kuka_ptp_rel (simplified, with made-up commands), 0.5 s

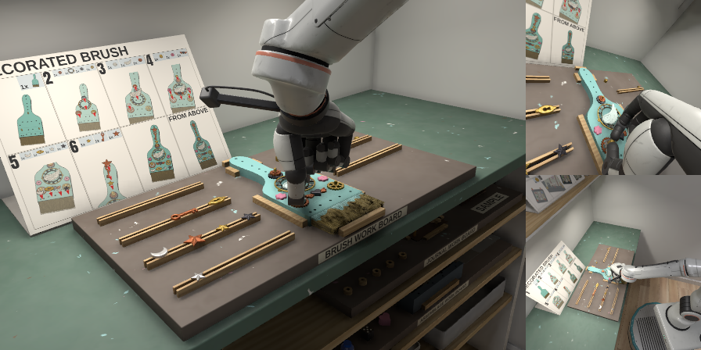R joints 27 0 126 -63 44 76, 464 -317 852, 2 -4 -100, 23 -97 5, 0, tips 24 53 154, 26 79 157, 9 64 89, -15 61 79, -31 59 72. Torso joints 369. Base. Camera 183 320 1205, 44 -80 -41, -89 -46 -4

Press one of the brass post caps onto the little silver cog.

PTP_REL {A1 0.43, A2 -0.49, A3 -1.86, A4 1.91, A5 1.44, A6 -3.67}
GRIP(4.7)
SET_thumb({thumb_x -0.4, thumb_y -7.1, thumb_z 1.0})
SET_index({index_x -1.0, index_y 8.8, index_z 1.3})
SET_middle({middle_x 0.0, middle_y -0.2, middle_z 3.4})
SET_ring({ring_x -0.2, ring_y -1.1, ring_z 1.6})
SET_little({little_x -0.2, little_y -0.8, little_z 1.8})
